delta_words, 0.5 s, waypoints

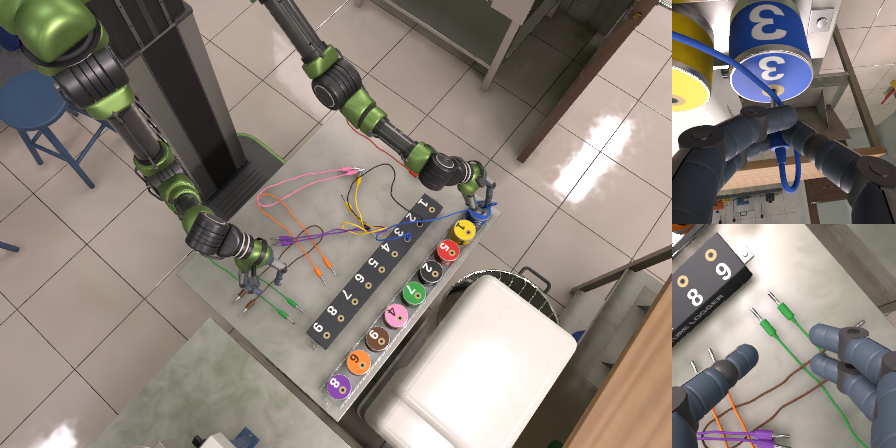R -165 1185 261, 17 91 -38, -96 7 -26, 35, tips 0 -27 146, 12 26 146, -12 26 146. L 433 1258 508, 54 77 -32, 68 -18 71, 0, tips 0 7 143, 12 0 143, -12 -15 148. Base. Camera 1369, 1 94 33, 100 -1 0

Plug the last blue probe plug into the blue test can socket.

R right 0t500500500i500501500m500500500 L down 12t500489495i500504498m500515493 B500500500
